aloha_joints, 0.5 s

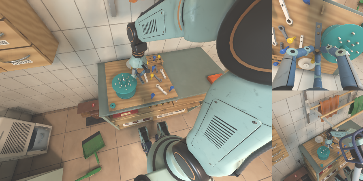R joints -13 5 106 -4 57 -60, 414 91 153, 1 0 -100, 26 97 0, 20, tips 0 -20 145, 15 9 144, -14 8 144. Torso joints 124. Base. Camera 53 193 596, 48 -12 -87, -25 -97 0
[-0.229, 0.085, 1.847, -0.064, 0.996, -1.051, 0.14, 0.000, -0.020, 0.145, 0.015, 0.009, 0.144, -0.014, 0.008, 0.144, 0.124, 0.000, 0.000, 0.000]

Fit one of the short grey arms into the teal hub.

[-0.451, 0.241, 1.510, -0.095, 1.197, -1.227, 0.04, 0.000, -0.014, 0.143, 0.008, 0.004, 0.141, -0.007, 0.004, 0.141, 0.124, 0.000, 0.000, 0.000]
